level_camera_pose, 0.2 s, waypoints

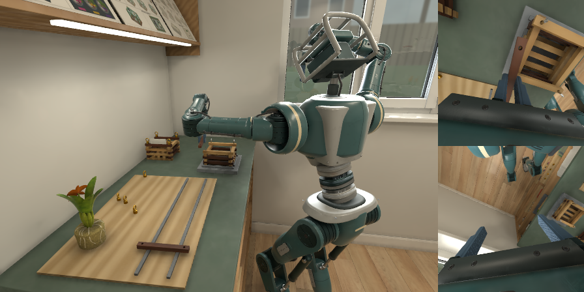R 448 93 1218, 0 100 0, -89 0 -46, 110. L -95 393 1190, 0 100 -1, 100 0 -7, 15. Base. Camera 550, -1 34 94, 100 2 0
R612523555500600500411500454110 L476598547500600499600500493015 B500500500

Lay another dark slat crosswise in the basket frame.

L477598558500600500599500484000 B499500500
